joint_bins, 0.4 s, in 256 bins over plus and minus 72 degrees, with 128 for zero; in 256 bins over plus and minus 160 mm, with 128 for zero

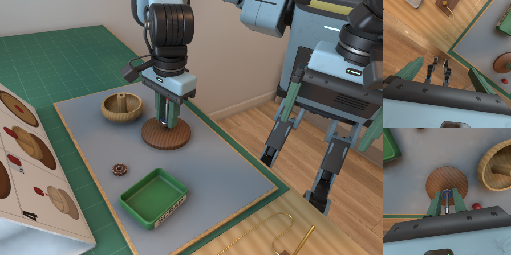R joints -35 125 60 106 101 -77 -123, 500 -309 55, 0 0 -100, -18 -98 0, 27. L joints 136 9 -87 82 -75 97 -106, 502 -10 176, 0 0 -100, 0 -100 0, 110. Torso joints 366. Base. Camera 908 -41 426, -70 -35 -63, -51 86 9

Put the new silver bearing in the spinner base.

124 128 130 128 125 129 128 0 128 128 128 128 128 128 128 255 129 128 128 128
